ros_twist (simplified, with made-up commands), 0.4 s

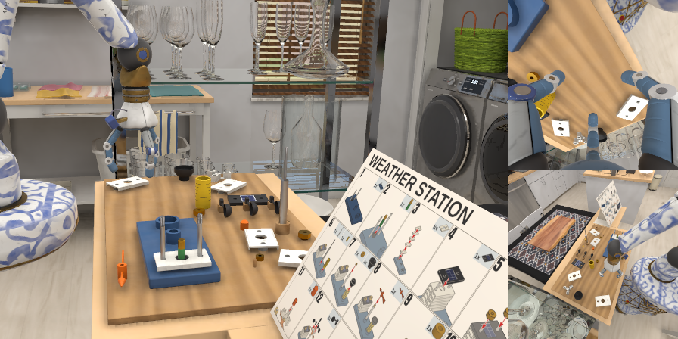R 364 141 991, 1 -1 -100, -36 93 -1, 94, tips 0 -55 147, 47 27 146, -48 27 146. Base. Camera 281 -1132 1336, 26 93 -27, 96 -26 3

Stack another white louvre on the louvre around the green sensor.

twist: {linear: {x: -0.036, y: 0.275, z: -0.049}, angular: {x: 0.00, y: 0.00, z: 0.28}}
gripper: {position: 0.094}
thumb: {thumb_x: 0.000, thumb_y: 0.000, thumb_z: 0.000}
index: {index_x: 0.000, index_y: 0.000, index_z: 0.000}
middle: {middle_x: 0.000, middle_y: 0.000, middle_z: 0.000}
cmd_vel: {linear: {x: 0.000, y: 0.000}, angular: {z: 0.000}}
